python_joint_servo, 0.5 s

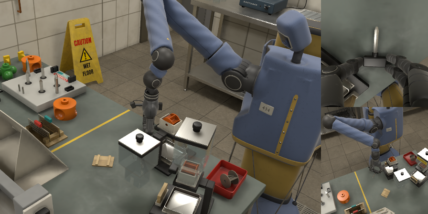R joints -14 126 17 132 -66 25 -67, 520 -450 24, -1 -1 -100, -83 -56 1, 54, tips 0 -38 176, 15 38 178, -15 38 178. Torso joints 376. Base. Camera 1635 218 975, -74 -41 -53, -53 85 8
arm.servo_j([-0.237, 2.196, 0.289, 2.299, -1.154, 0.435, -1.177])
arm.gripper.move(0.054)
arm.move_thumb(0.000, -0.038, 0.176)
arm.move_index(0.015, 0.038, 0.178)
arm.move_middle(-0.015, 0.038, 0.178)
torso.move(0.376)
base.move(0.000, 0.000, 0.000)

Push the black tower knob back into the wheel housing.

arm.servo_j([-0.168, 2.213, 0.299, 2.325, -1.174, 0.430, -1.204])
arm.gripper.move(0.039)
arm.move_thumb(0.000, -0.014, 0.169)
arm.move_index(0.015, 0.018, 0.173)
arm.move_middle(-0.015, 0.017, 0.173)
